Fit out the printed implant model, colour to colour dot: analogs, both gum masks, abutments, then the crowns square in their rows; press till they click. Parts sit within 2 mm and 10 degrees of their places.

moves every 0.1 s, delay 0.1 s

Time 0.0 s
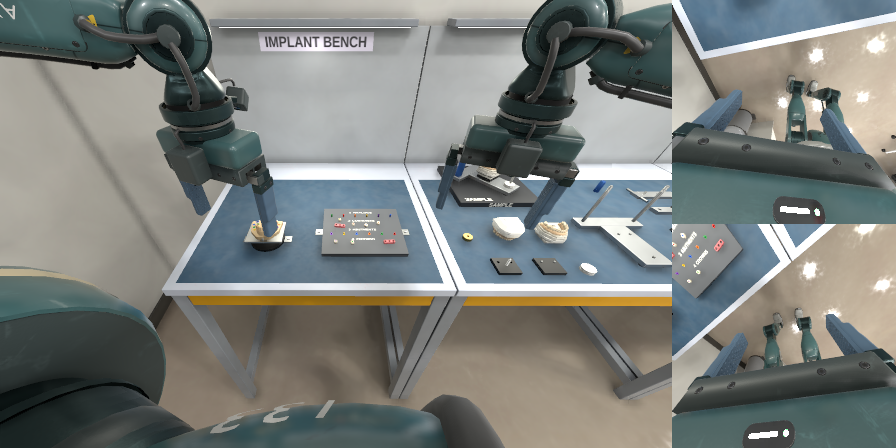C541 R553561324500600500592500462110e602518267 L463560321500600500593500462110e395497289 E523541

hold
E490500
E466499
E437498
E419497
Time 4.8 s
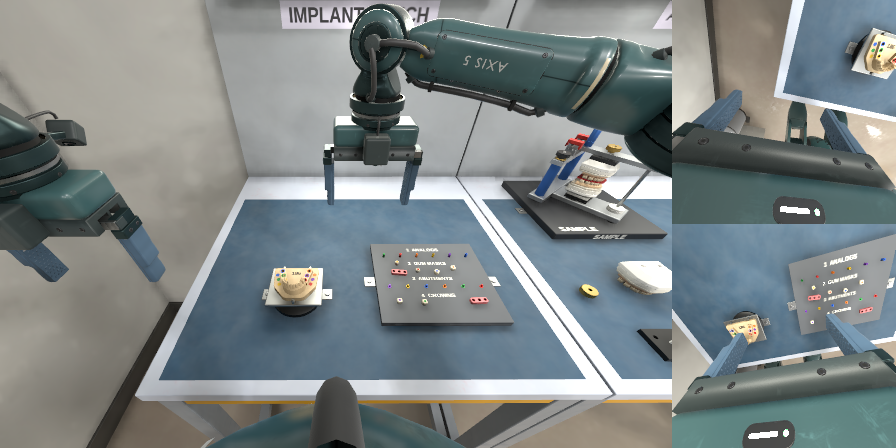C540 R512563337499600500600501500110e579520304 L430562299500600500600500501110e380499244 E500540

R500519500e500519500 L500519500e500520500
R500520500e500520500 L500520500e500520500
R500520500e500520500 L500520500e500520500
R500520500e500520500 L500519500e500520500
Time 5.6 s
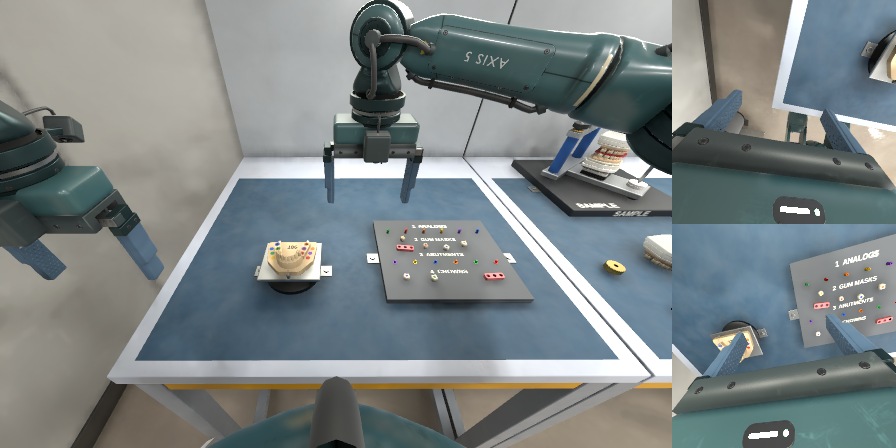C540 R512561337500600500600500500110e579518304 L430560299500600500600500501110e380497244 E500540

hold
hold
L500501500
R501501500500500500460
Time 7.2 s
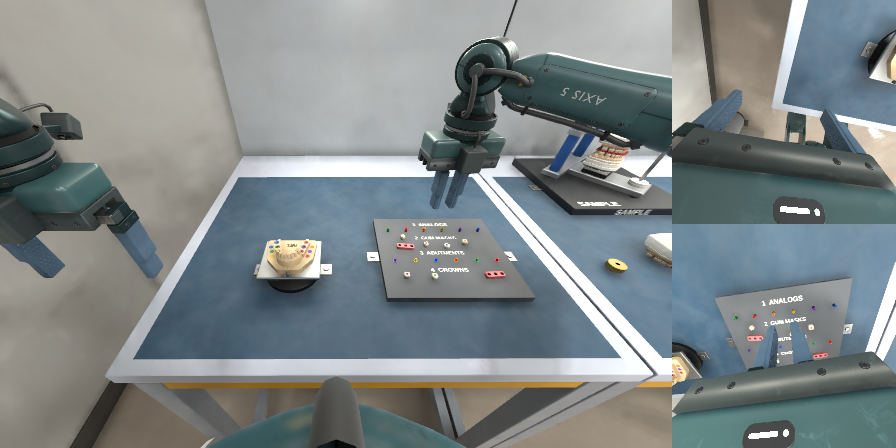C540 R551572346500600500599500512013e603527293 L430561299500600500600500501110e380497244 E500540

R511511502500498500500
R505510501500498500500
R501507501
R500505500
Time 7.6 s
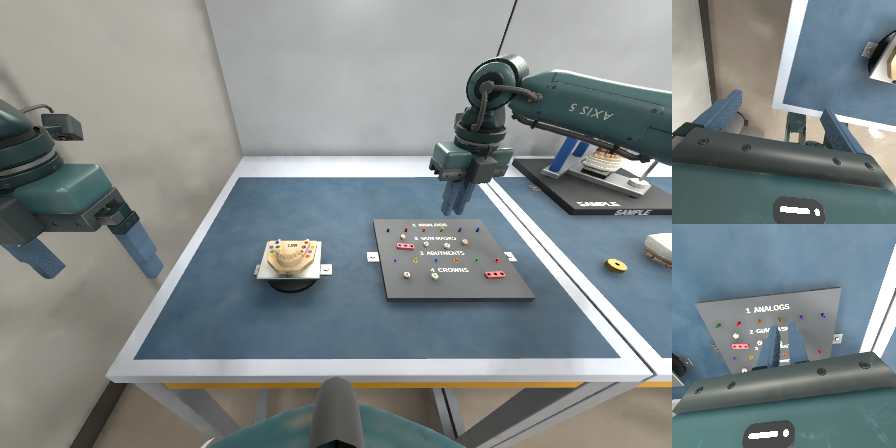C540 R553576346500600500599500514013e605529292 L430561299500600500600500501110e380497244 E500540

hold
hold
R500501500
hold
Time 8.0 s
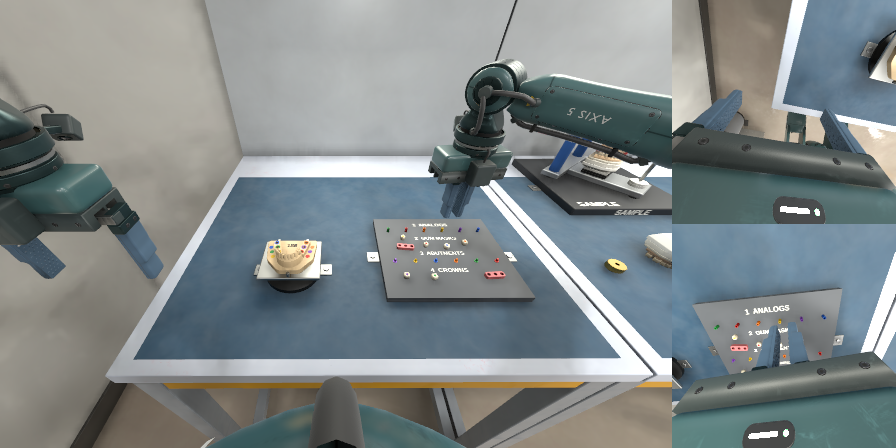C540 R553576346500600500599500514013e606529292 L430561299500600500600500501110e380497244 E500540

hold
hold
R498505500
R496510501
R496513501
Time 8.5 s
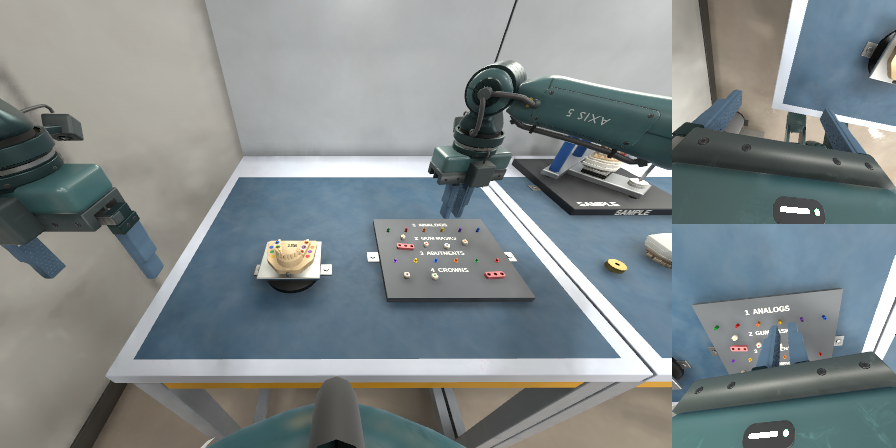C540 R553579346500600500599500514013e605530293 L430561299500600500600500501110e380497244 E500540

R496513501
R497511501
R499509501
R500507500
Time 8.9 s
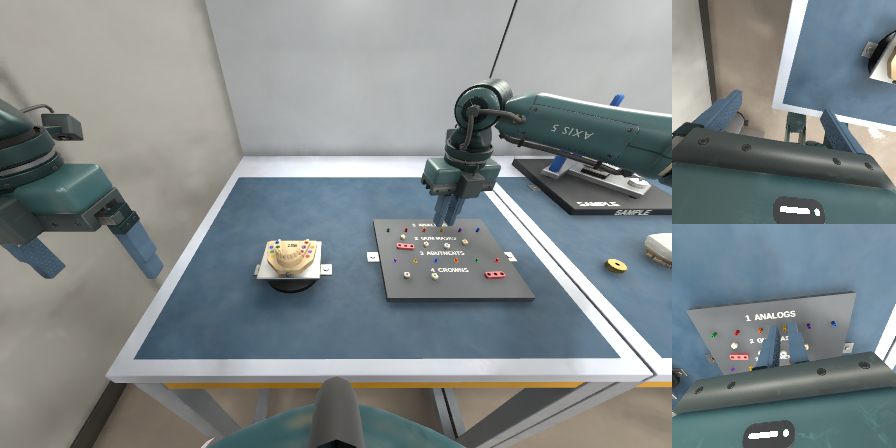C540 R552583347500600500599500514013e605532294 L430561299500600500600500501110e380497244 E500540

R500506500
R500505500
R500503500
hold
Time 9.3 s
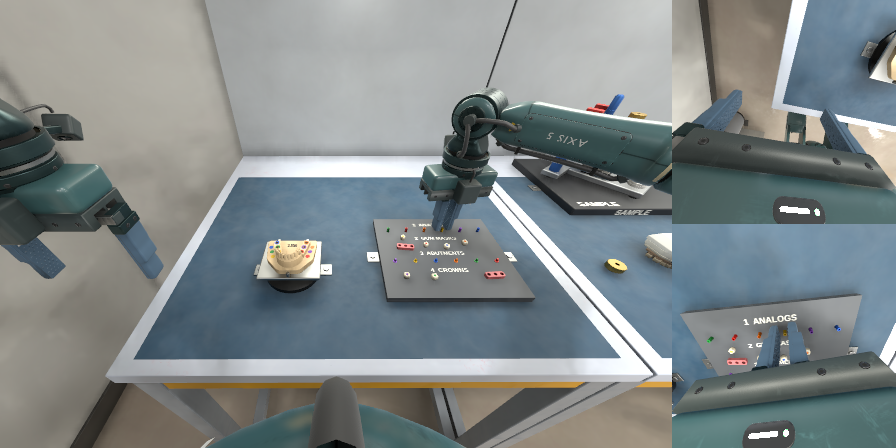C540 R551586347500600500599500514013e605533294 L430561299500600500600500501110e380497244 E500540

R500500500500500500487
hold
hold
hold
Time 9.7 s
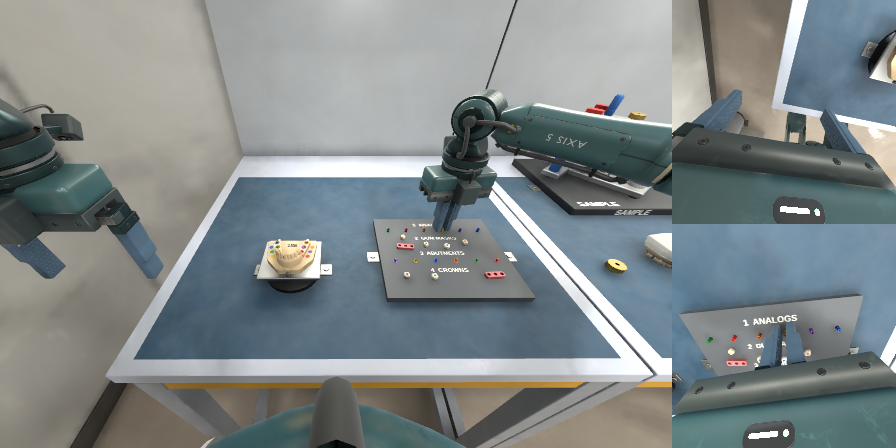C540 R551586347500600500599500514004e605533294 L430561299500600500600500501110e380497244 E500540

hold
hold
R500495500
R499488500
R493483498
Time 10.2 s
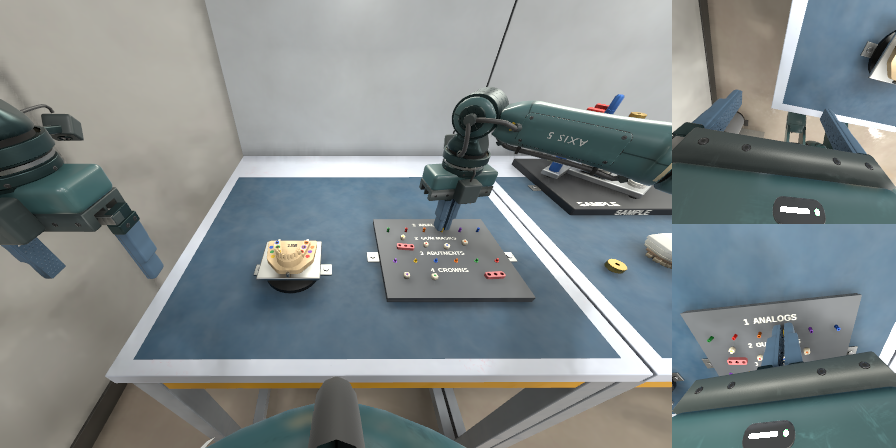C540 R551583347500600500599500514004e605532294 L430561299500600500600500501110e380497244 E500540

R485481495
R470482491
R456485488
R450488485e472488515
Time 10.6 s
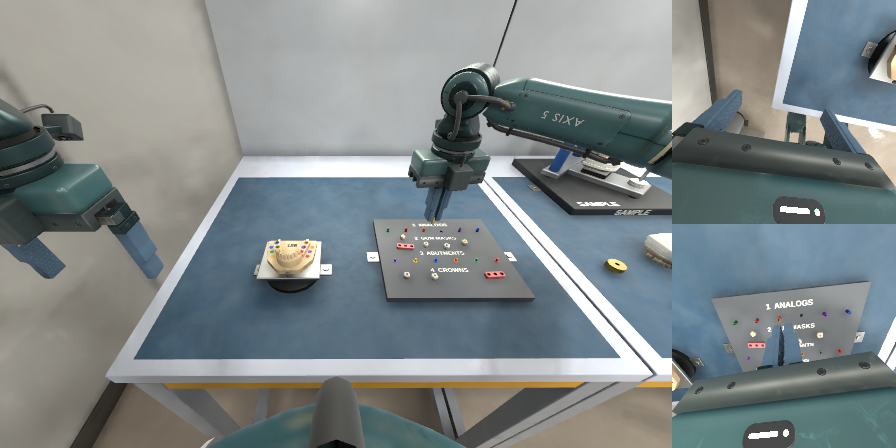C540 R536575342500600500599500514004e598528297 L430561299500600500600500501110e380497244 E500540

R449489485e470487514
R449490485
R448490485
R449490484500499500500
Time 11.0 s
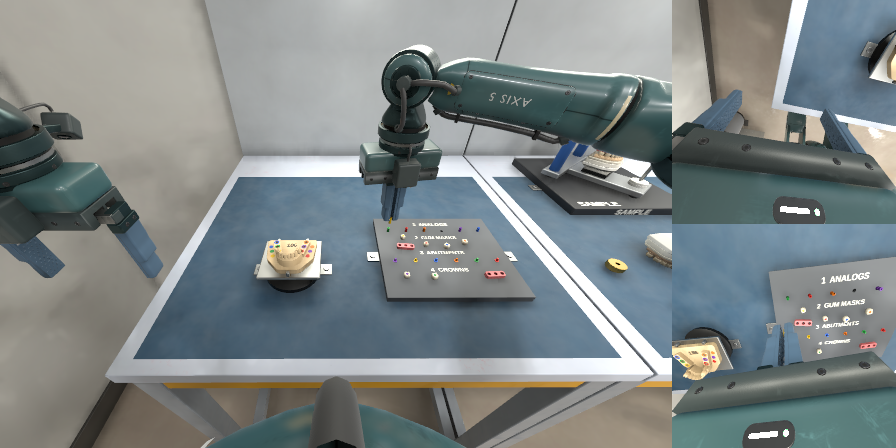C540 R517571336501600500599499514004e584523304 L430561299500600500600500501110e380497244 E500540

R449490485
R449491485
R449492485
R450493485
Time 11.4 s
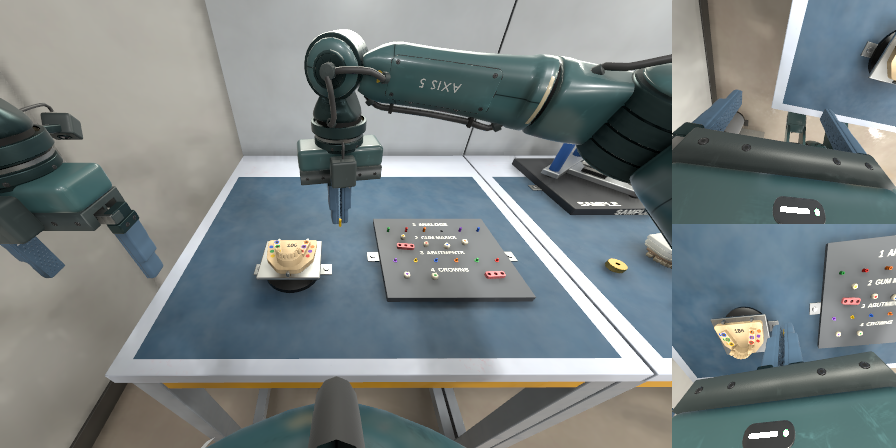C540 R494567329501600500599499515004e565520307 L430561299500600500600500501110e380497244 E500540

R453495486e458492500
R462497489
R473499492
R483502495
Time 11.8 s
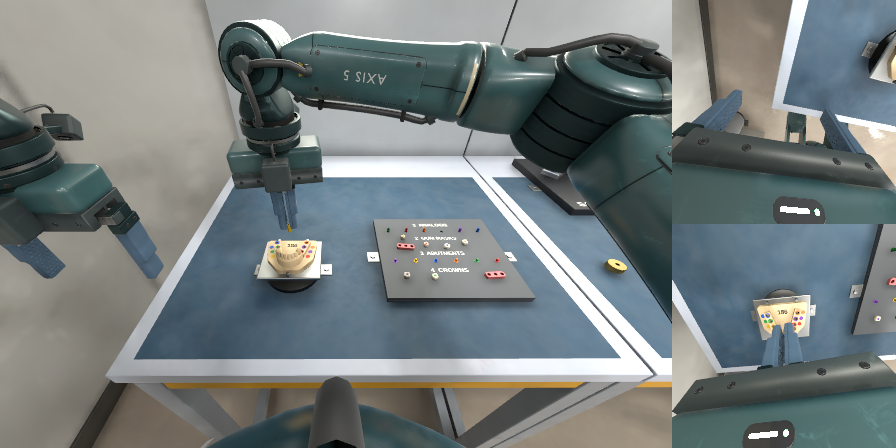C540 R478566324501600500599499515004e550518307 L430561299500600500600500501110e380497244 E500540

R489504497
R495506498
R499505500
R500503500
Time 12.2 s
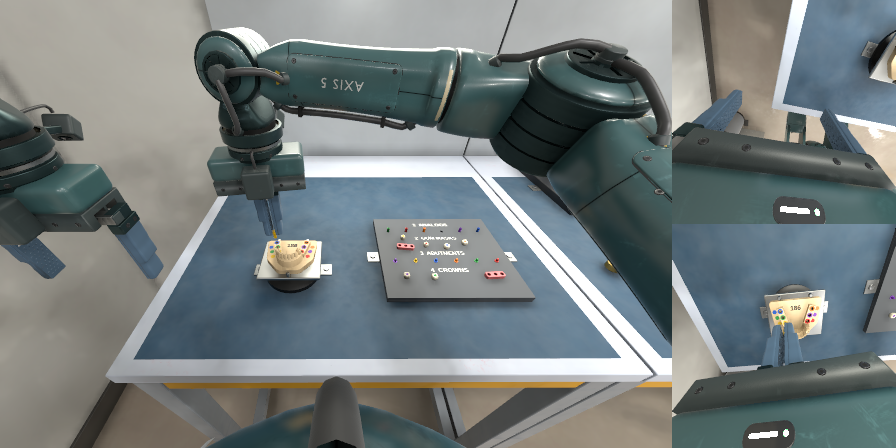C540 R475568323501600500599499515004e548519307 L430561299500600500600500501110e380497244 E500540

R500501500
hold
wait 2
R500503499
R501507498500500501500
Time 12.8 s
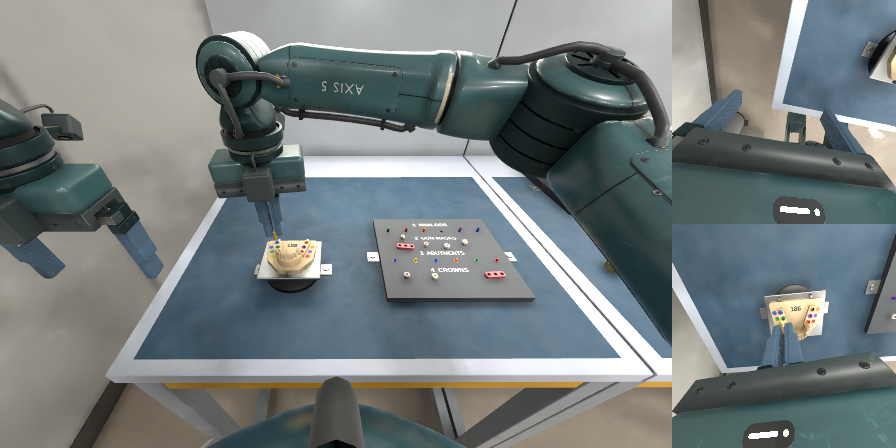C540 R475569323500600500599500515004e548520307 L430561299500600500600500501110e380497244 E500540

R501510498
R501511499500500501500
R500509499500500501500
R500507499
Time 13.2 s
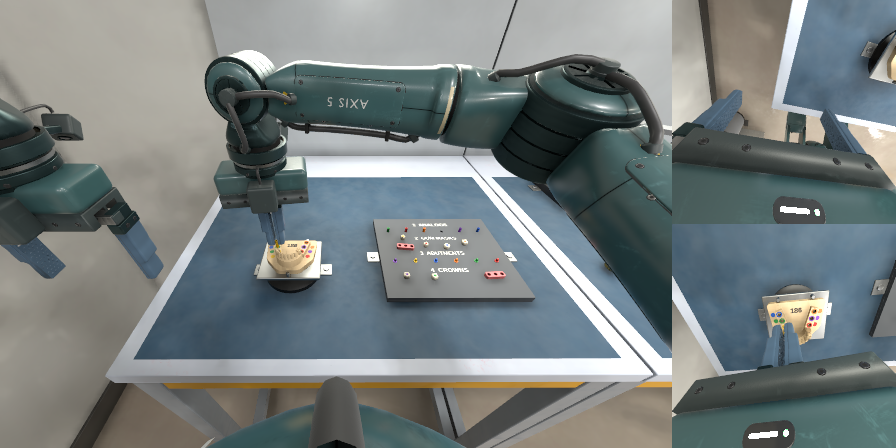C540 R475573322499600500599501514004e550522308 L430561299500600500600500501110e380497244 E500540

R500506500
R500506500
R500504500
hold
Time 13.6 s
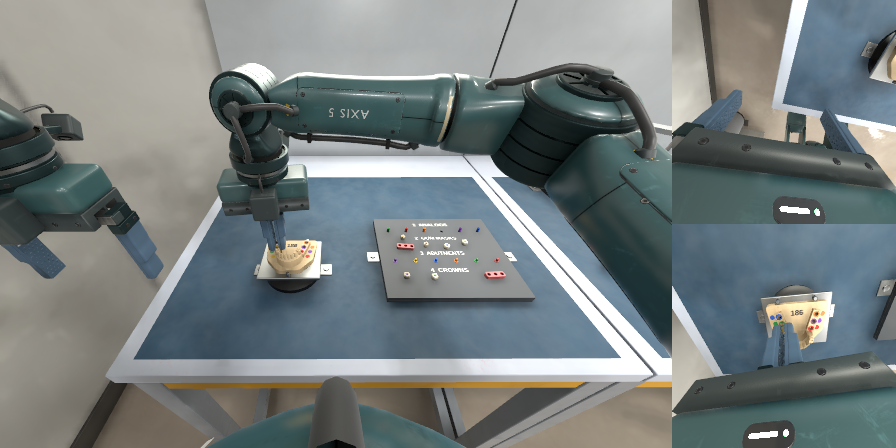C540 R475575322499600500599501514004e550523308 L430561299500600500600500501110e380497244 E500540

hold
R500502500
R500505500
R500508500
R500509500
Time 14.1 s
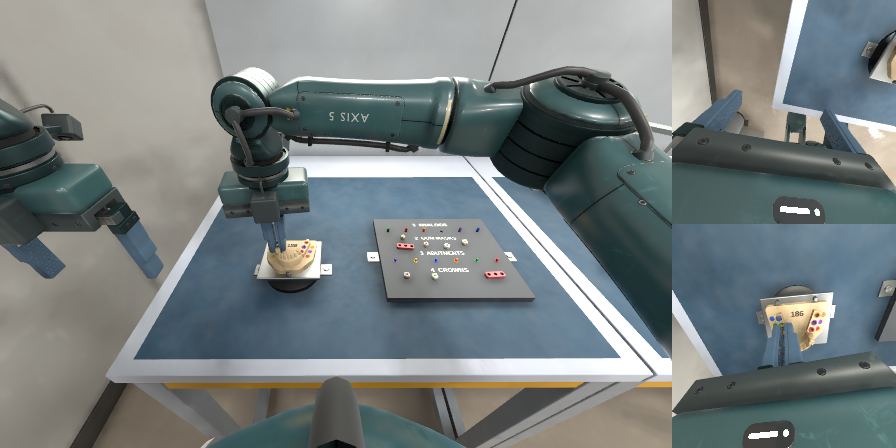C540 R475576322499600500599501514004e550524308 L430561299500600500600500501110e380497244 E500540

hold
R500508500499500500500
hold
hold
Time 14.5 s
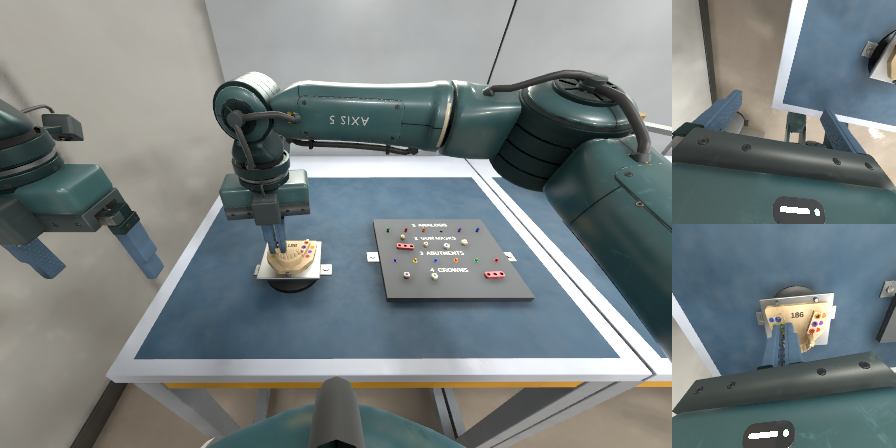C540 R475576323498600499599502514004e550524309 L430561299500600500600500501110e380497244 E500540

R500503500
R500499500
hold
R499498500
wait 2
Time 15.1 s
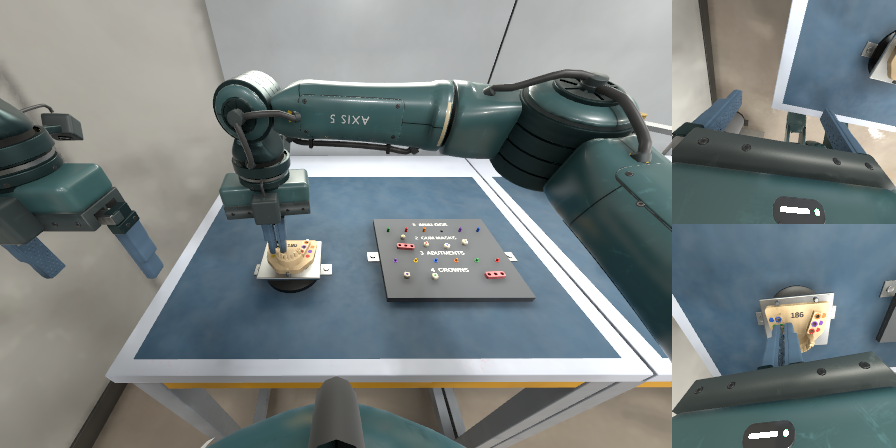C540 R475576322499600499599501514004e550524308 L430561299500600500600500501110e380497244 E500540

R500500500
hold
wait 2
R500500500500500500510
R500500500500500500509
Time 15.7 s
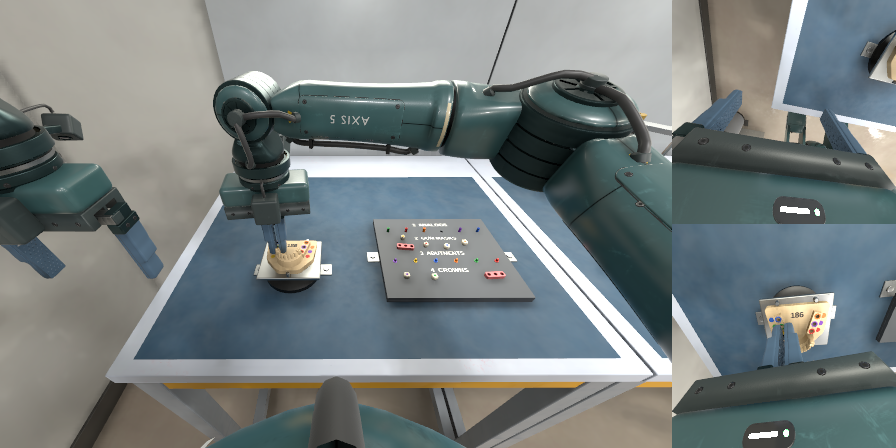C540 R475576322499600499599502514004e550524309 L430561299500600500600500501110e380497244 E500540

hold
hold
hold
hold
R500494500
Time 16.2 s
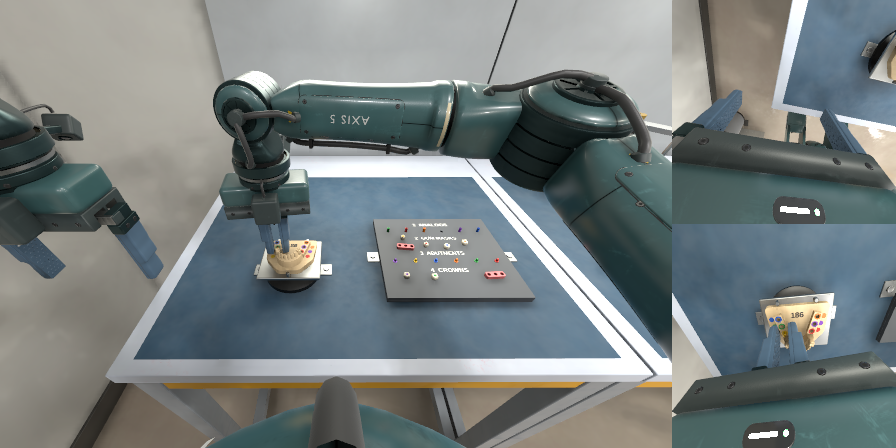C540 R475576322499600499599502514013e550524309 L430561299500600500600500501110e380497244 E500540

R501487500
R506482502
R515482507
R530487515
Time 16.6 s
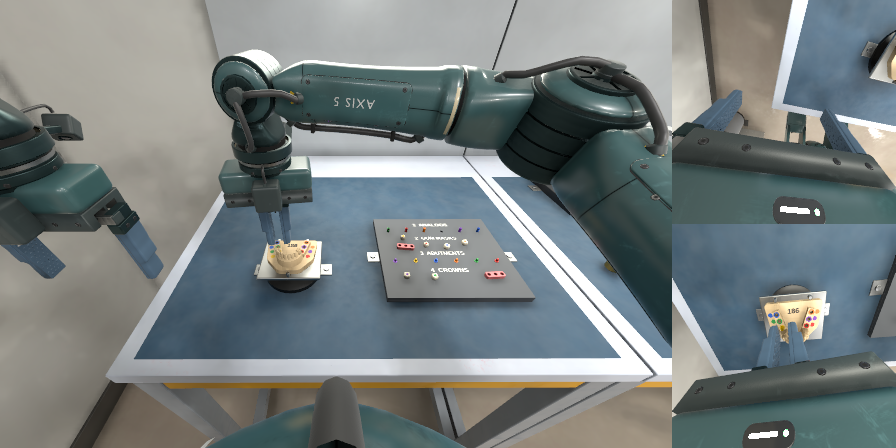C540 R478570324499600499599502514013e553521308 L430561299500600500600500501110e380497244 E500540

R543494520
R549501523
R549505524
R548509523500500499500
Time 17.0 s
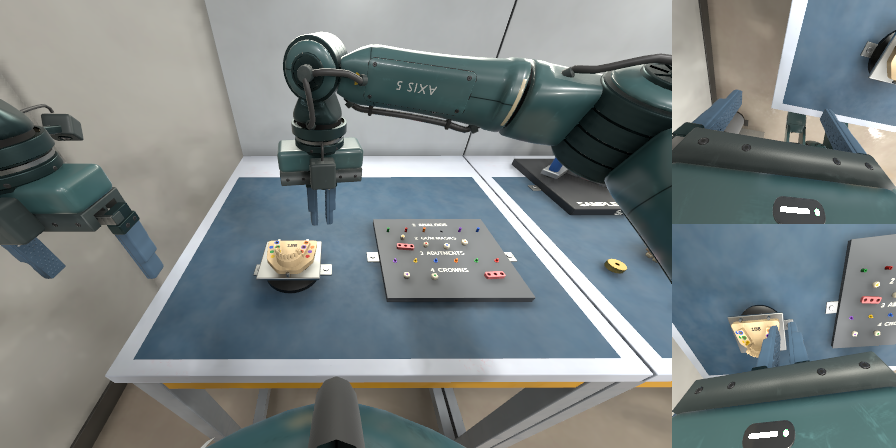C540 R498569334498600500599502514013e569522307 L430561299500600500600500501110e380497244 E500540

R548512523
R547514523
R544515521
R533515516
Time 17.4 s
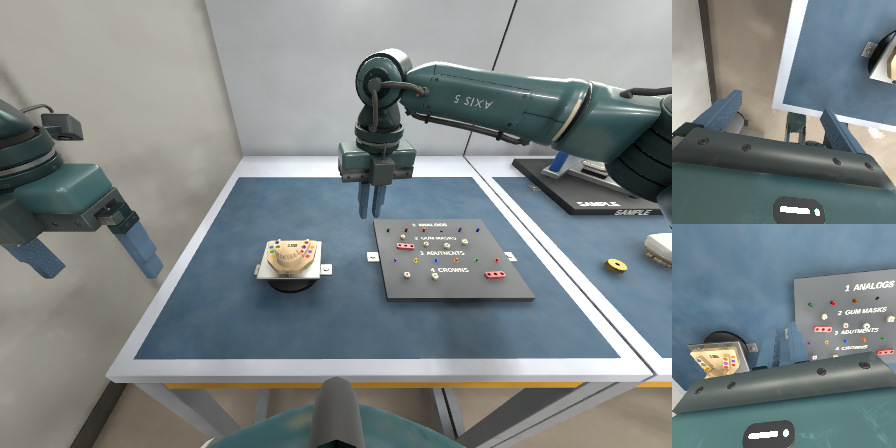C540 R520576344499600499599501514013e583527305 L430561299500600500600500501110e380497244 E500540

R521513511500500499500
R511512505
R505511502
R502509501e502500499
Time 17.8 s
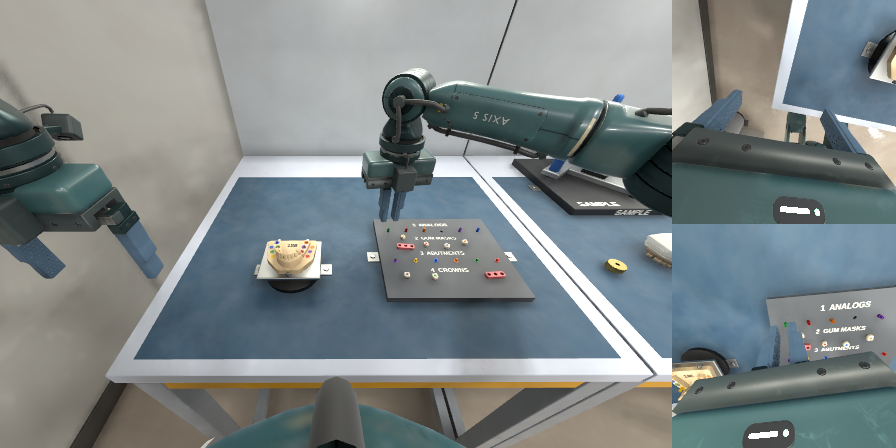C540 R525581347499600499599501514013e587530304 L430561299500600500600500501110e380497244 E500540

R500506500
R499503500
hold
hold
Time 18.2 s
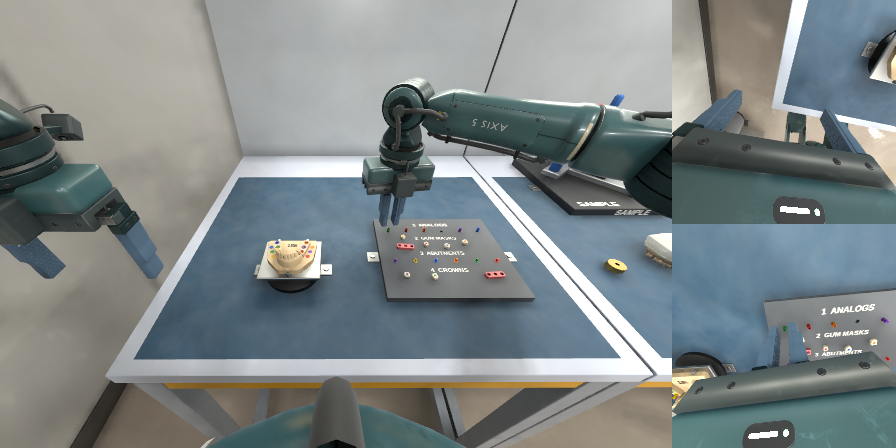C540 R525582347499600499599501514013e587530304 L430561299500600500600500501110e380497244 E500540

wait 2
R500503500
R500506500
R500508499
R500507500
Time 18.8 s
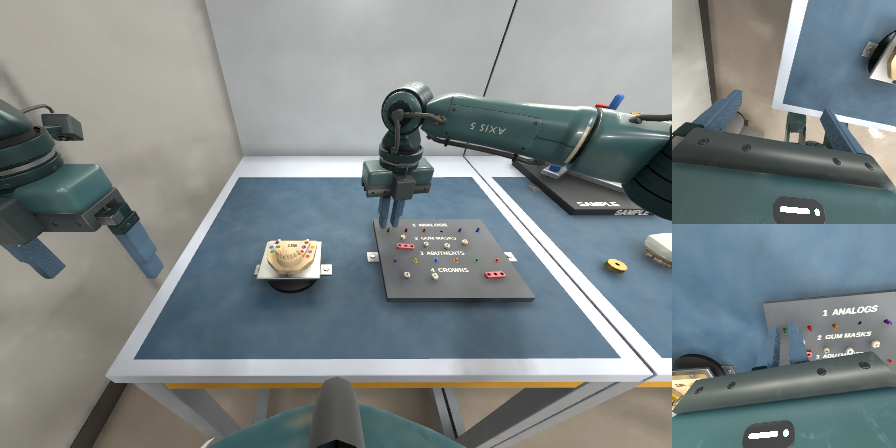C540 R525584346500600499599501515013e587531304 L430561299500600500600500501110e380497244 E500540

R500505500
R500503500
hold
hold
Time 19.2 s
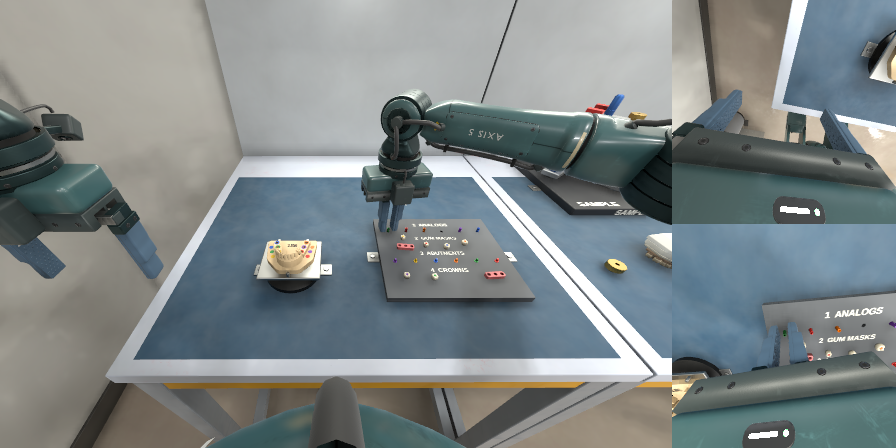C540 R525586346499600499599501514013e587532304 L430561299500600500600500501110e380497244 E500540

R500500500500500500487
hold
hold
hold
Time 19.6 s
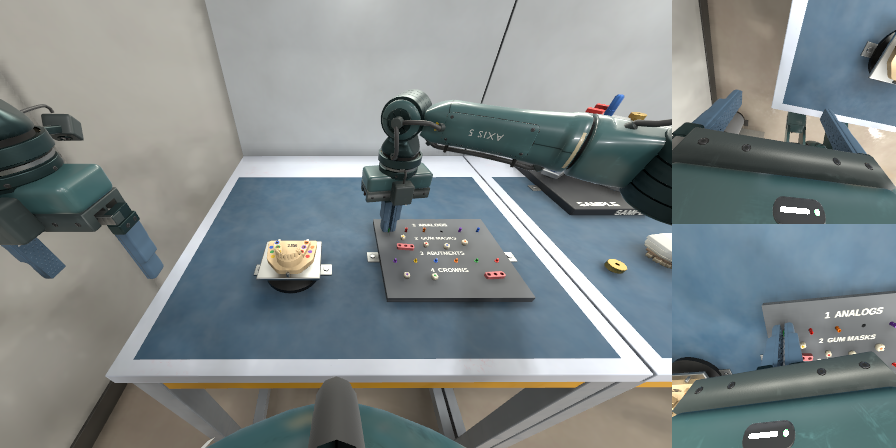C540 R525586346500600499599501514004e587532304 L430561299500600500600500501110e380497244 E500540

hold
hold
R500494500
R499488500
R494482498
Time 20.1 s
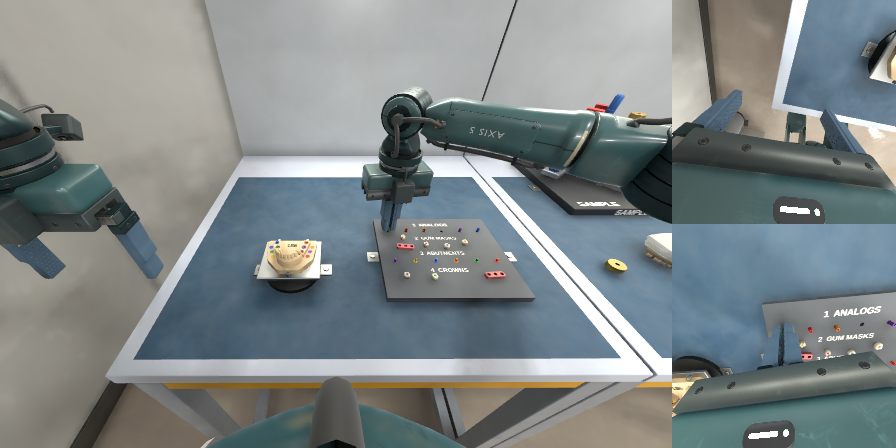C540 R524583346499600500599501514004e587531304 L430561299500600500600500501110e380497244 E500540

R487479494
R473478488
R460478483
R453480481
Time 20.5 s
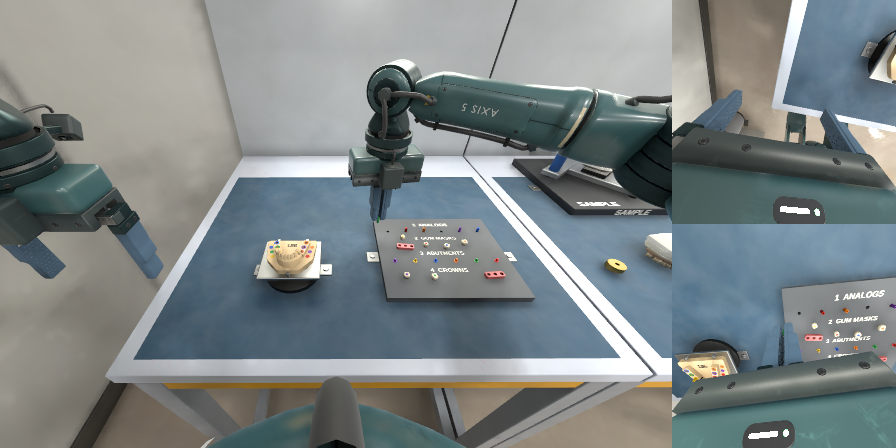C540 R511573341500600500599500515004e580526306 L430561299500600500600500501110e380497244 E500540

R451482480
R451487479
R451491479
R451495479e460492501
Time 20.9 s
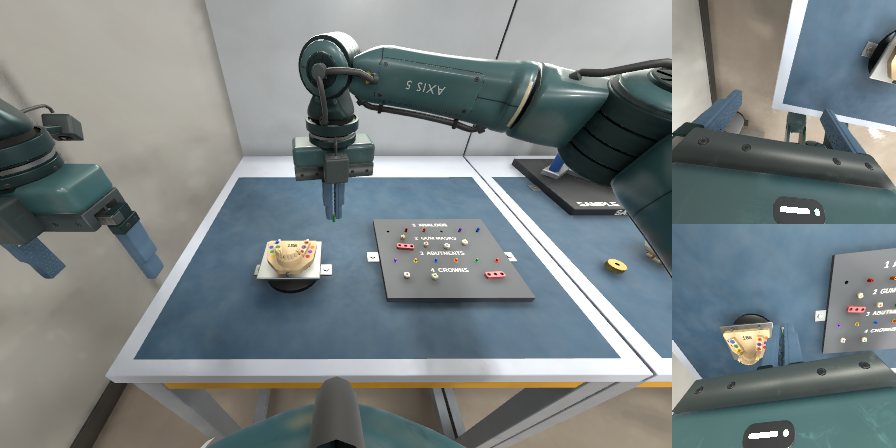C540 R492568332500600499599500514004e563522308 L430561299500600500600500501110e380497244 E500540

R454499481e461494499
R464503485e469497498
R475506489e479502499
R486508494
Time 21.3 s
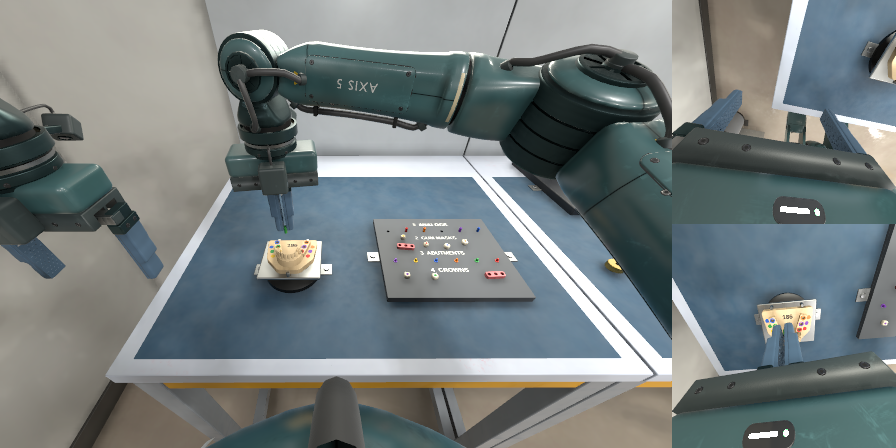C540 R476568325500600499599500514004e549520307 L430561299500600500600500501110e380497244 E500540

R493509498
R498509499
R500506500
R501503500
